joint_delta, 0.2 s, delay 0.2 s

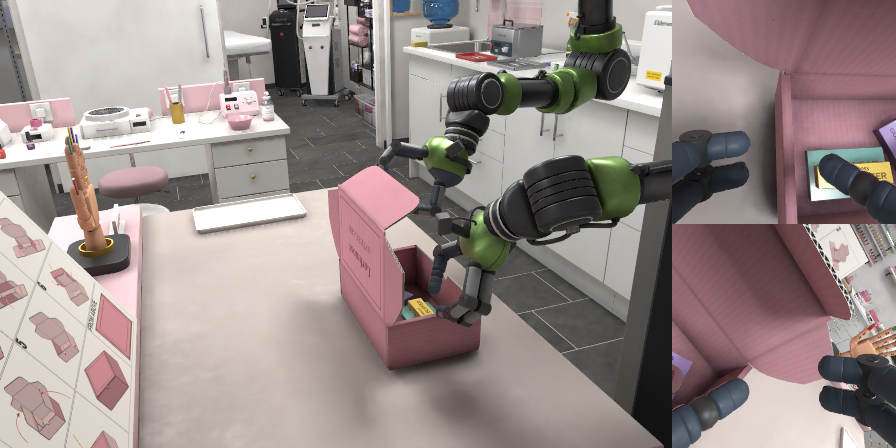R joints -15 -20 118 13 -62 29, 506 -112 185, 93 4 -36, 33 -49 81, 45, tips 0 -32 129, 12 30 130, -12 30 131. L joints -2 -6 98 50 -72 65, 526 107 94, 52 -14 -84, -14 -99 8, 44, tips 0 31 130, 12 -30 131, -12 -30 131. Torso joints 779. Base. Camera 862 741 527, -27 -88 -39, -95 31 -5

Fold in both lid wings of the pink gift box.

R692538441797365405499t500500500i500500500m500500500 L569508492581422295501t500501500i500500500m500500500 B500500500
